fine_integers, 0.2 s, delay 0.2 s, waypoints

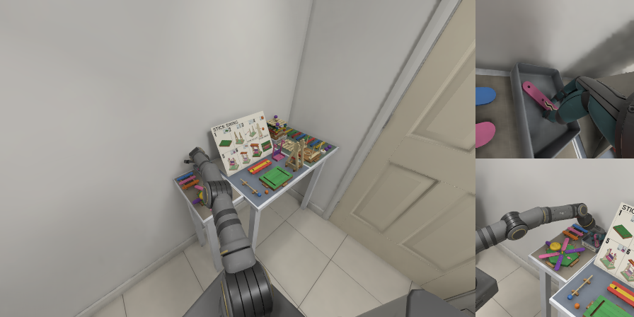R 642 -317 797, 0 0 -100, 51 -86 0, 8, tips 12 25 105, 13 54 106, 6 37 56. Base. Camera -1 95 1440, 54 -58 -60, -73 -68 0
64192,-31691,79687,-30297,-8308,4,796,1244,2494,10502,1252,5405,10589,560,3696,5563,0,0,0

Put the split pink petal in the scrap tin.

64203,-31695,79675,-30235,-8405,84,1321,1234,2032,10516,1258,5889,10589,552,3694,5549,-15,-5,0
